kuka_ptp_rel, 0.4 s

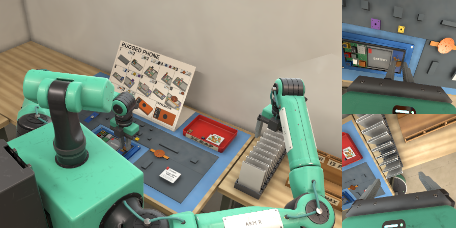R joints 90 37 -65 85 -93 115 -133, 648 -246 237, 0 0 -100, 0 -100 0, 110. L joints 74 61 -79 133 82 -93 81, 416 250 36, 0 0 -100, 18 -98 0, 20. Torso joints 531. Base. Camera -246 -593 996, 59 54 -60, 70 -72 5

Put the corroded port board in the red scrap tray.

L: PTP_REL {A1 -0.57, A2 -0.05, A3 -0.33, A4 -0.07, A5 -0.77, A6 0.42, A7 -0.01}
